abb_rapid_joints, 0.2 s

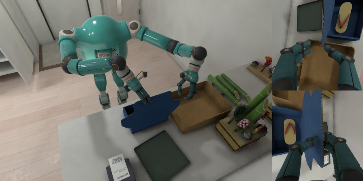R joints 112 27 -53 61 73 -71 45, 679 101 283, 46 44 -77, 84 7 55, 0, tips 0 -7 144, 12 10 147, -12 6 146. L joints 83 60 -20 65 -102 93 -155, 672 328 234, 37 -35 -86, -93 -20 -32, 36, tips 0 27 146, 12 -26 147, -12 -26 147. Torso joints 427. Base. Camera 1093 -94 897, -61 21 -76, 31 95 1
T_ROB_R: MoveAbsJ [112.1,26.7,-53.3,60.5,73.3,-71.0,44.9], vmax, fine, tool0;
T_ROB_R: g_MoveTo 0.0;
T_ROB_R: Set_thumb [0.0,-7.1,144.4];
T_ROB_R: Set_index [11.5,9.5,147.1];
T_ROB_R: Set_middle [-11.5,5.6,145.6];
T_ROB_L: MoveAbsJ [83.3,59.6,-20.2,64.9,-101.8,92.9,-155.4], vmax, fine, tool0;
T_ROB_L: g_MoveTo 35.6;
T_ROB_L: Set_thumb [0.0,26.9,145.7];
T_ROB_L: Set_index [11.5,-25.8,146.6];
T_ROB_L: Set_middle [-11.5,-25.8,146.6];
Set_torso [427.2];
Set_base [0.0,0.0,0.0];

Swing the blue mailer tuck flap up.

T_ROB_R: MoveAbsJ [108.2,31.3,-55.3,74.6,64.2,-66.1,53.1], vmax, fine, tool0;
T_ROB_R: Set_thumb [0.0,21.6,125.4];
T_ROB_R: Set_index [11.5,-18.5,131.1];
T_ROB_R: Set_middle [-11.5,-16.3,133.2];
T_ROB_L: MoveAbsJ [83.4,59.6,-20.2,64.9,-101.8,92.9,-155.4], vmax, fine, tool0;
T_ROB_L: g_MoveTo 35.5;
T_ROB_L: Set_index [11.5,-25.5,147.0];
T_ROB_L: Set_middle [-11.5,-25.5,147.0];
Set_base [0.1,-0.1,0.0];
